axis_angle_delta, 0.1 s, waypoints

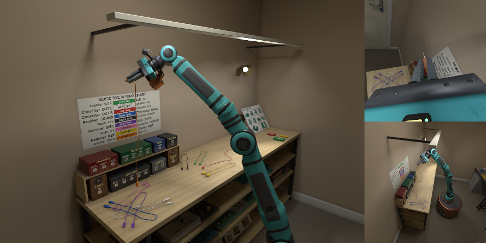R 758 331 671, 66 57 -49, 72 -28 64, 10. Camera -100 1122 733, 55 -80 -24, -82 -57 -1

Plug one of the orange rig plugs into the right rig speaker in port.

position: 0.0 0.0 -0.1; gripper: 0.0
